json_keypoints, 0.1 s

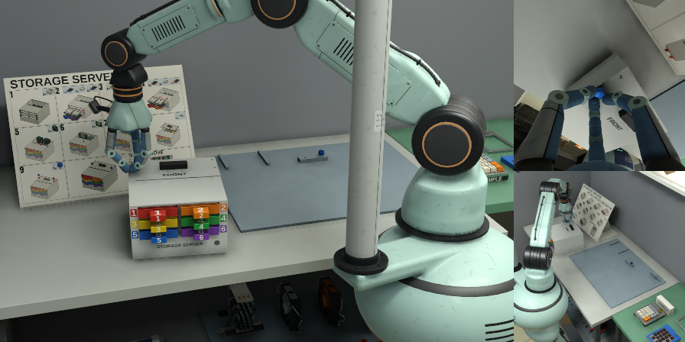R 449 439 143, -1 0 -100, 11 -99 0, 9, tips 0 -13 146, 1 13 142, -11 -3 144. Base. Camera -859 803 763, 81 -41 -43, -44 -90 2
{"arm": {"points": [449.7, 438.8, 263.0, 447.3, 453.7, 143.1, 450.5, 424.4, 143.0], "thumb": [0.0, -13.2, 145.7], "index": [0.8, 13.1, 142.2], "middle": [-11.4, -3.2, 144.0]}, "base": [0.0, 0.0, 0.000]}

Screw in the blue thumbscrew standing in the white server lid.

{"arm": {"points": [450.9, 439.1, 264.1, 450.2, 449.4, 144.1, 450.1, 429.4, 144.0], "thumb": [0.5, 1.3, 138.3], "index": [-1.0, -0.4, 139.2], "middle": [4.0, -5.9, 136.0]}}
